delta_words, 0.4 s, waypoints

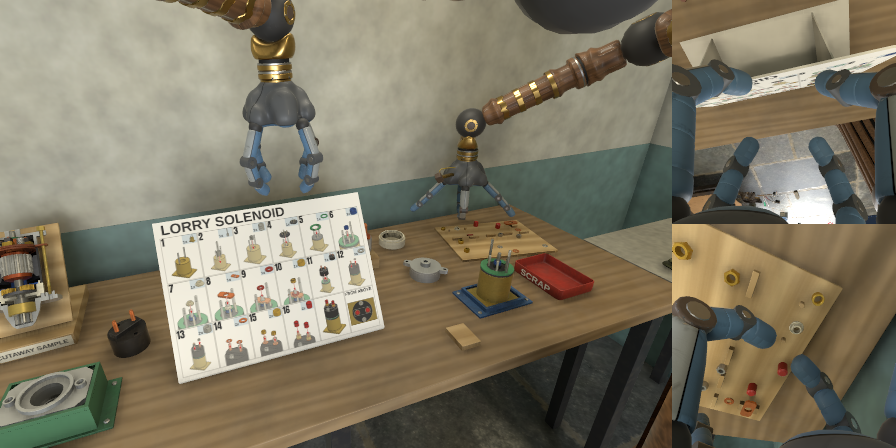R 375 502 1091, 1 100 -1, 23 1 97, 28, tips 0 -23 163, 144 0 159, 0 24 163, -146 0 158. L -107 240 713, 0 100 0, 62 0 78, 86, tips 0 52 179, 53 0 179, 0 -53 179, -53 0 179. Base. Camera 569, -1 43 90, 100 3 0

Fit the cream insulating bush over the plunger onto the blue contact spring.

R right 1 down 19 away 18 tipaway 1 ccw 2 open 1t500500500i503500497m500500500r500500500 L right 0 close 1t500500500i500500500m500500500r500500500 B500500500
